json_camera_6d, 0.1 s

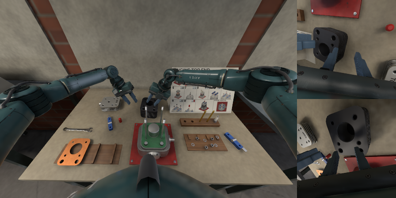R 21 19 603, -43 63 64, 89 41 20, 40. L -102 15 614, 44 71 55, -89 25 38, 42. Base. Head 0 41. Camera 526, 0 -75 -66
{"right": {"position": [0.021, 0.019, 0.603], "rotation": [0.137, -0.659, 0.739, 0.890, 0.410, 0.200], "gripper": 0.040}, "left": {"position": [-0.102, 0.015, 0.614], "rotation": [-0.131, 0.652, -0.747, -0.890, 0.254, 0.378], "gripper": 0.042}, "base": [0.000, 0.000, 0.000], "head": [-0.001, 0.719]}

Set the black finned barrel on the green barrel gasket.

{"right": {"position": [0.028, 0.017, 0.605], "rotation": [0.137, -0.659, 0.739, 0.890, 0.410, 0.200], "gripper": 0.040}, "left": {"position": [-0.095, 0.013, 0.617], "rotation": [-0.131, 0.651, -0.747, -0.890, 0.254, 0.378], "gripper": 0.042}, "base": [0.000, 0.000, 0.000], "head": [-0.002, 0.719]}
